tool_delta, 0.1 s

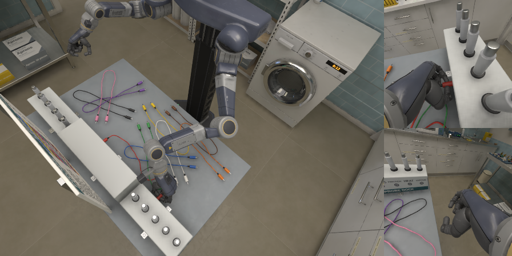R -478 854 840, 9 91 -41, -98 0 -21, 14, tips 17 26 106, 18 67 107, 6 43 74, -10 40 66, -21 39 59. L -45 937 167, -33 89 -30, -84 -13 52, 1, tips 14 -35 106, 18 -57 108, 6 -45 62, -10 -44 56, -22 -42 51. Base. Camera 982, 9 88 47, 100 -10 0

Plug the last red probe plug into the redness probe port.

R500501501500500500501t500500500i500500500m500500500r500500501l500500500 L499501500496498509499t506480488i504520486m500500500r500500500l500500500 B500500500
